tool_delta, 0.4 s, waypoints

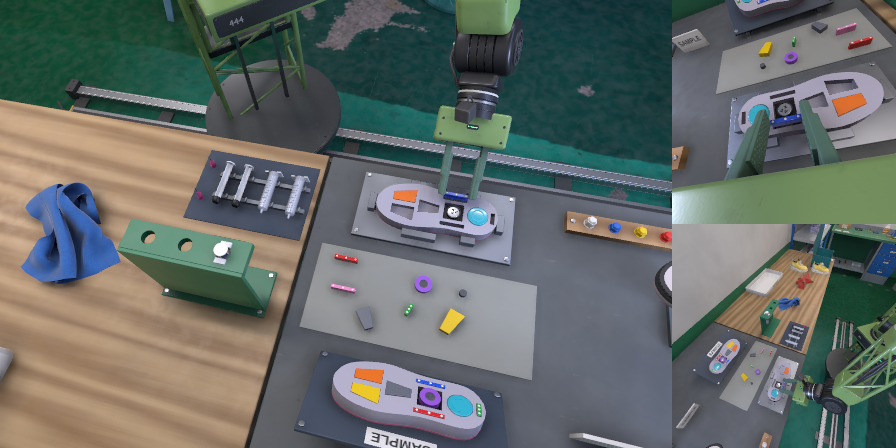R 167 670 368, -20 55 -81, -97 0 24, 39. Base. Camera 723, -5 90 43, 100 5 0

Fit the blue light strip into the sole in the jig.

R500498500500500500490 B500500500
